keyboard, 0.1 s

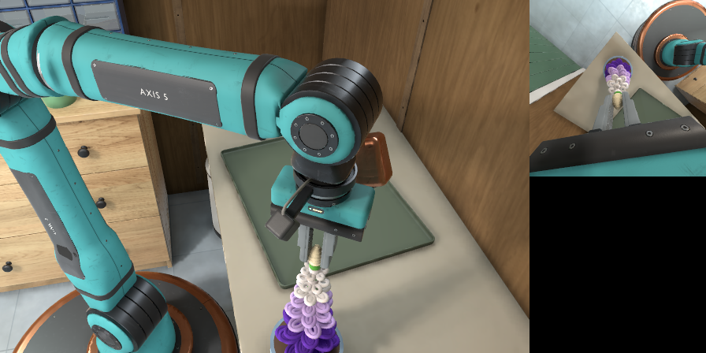R 65 493 389, 0 100 0, -92 0 38, 17. Camera 785, 0 67 74, 100 1 0

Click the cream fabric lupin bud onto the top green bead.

> r5 z21
